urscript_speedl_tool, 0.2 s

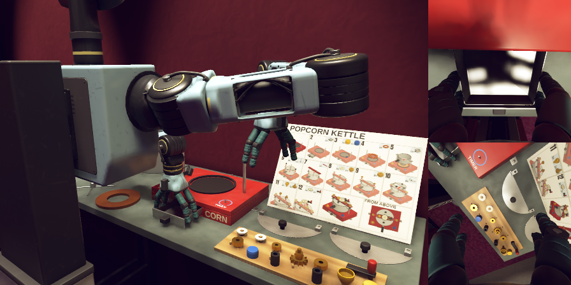R 147 249 806, 0 100 0, 91 1 42, 112, tips 19 -66 131, 19 66 131, -19 66 131, -19 -66 131. L -128 456 903, 1 100 0, 82 -1 -57, 112, tips 19 67 130, 19 -67 130, -19 -67 130, -19 67 130. Base. Camera 1301, 0 25 97, 100 1 0

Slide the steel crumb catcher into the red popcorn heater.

speedl(in_tool([0.000, 0.000, 0.000, 0.00, 0.00, 0.00]), a=5) # right
rq_move(0) # right
set_thumb([0.000, 0.000, 0.000]) # right
set_index([0.000, 0.000, 0.000]) # right
set_middle([0.000, 0.000, 0.000]) # right
set_ring([0.000, 0.000, 0.000]) # right
speedl(in_tool([0.034, -0.002, 0.004, 0.00, 0.00, 0.00]), a=5) # left
rq_move(21) # left
set_thumb([0.000, -0.069, 0.015]) # left
set_index([0.000, 0.104, 0.012]) # left
set_middle([0.000, 0.101, 0.011]) # left
set_ring([0.000, -0.108, 0.015]) # left
set_base([0.000, 0.000, 0.00])
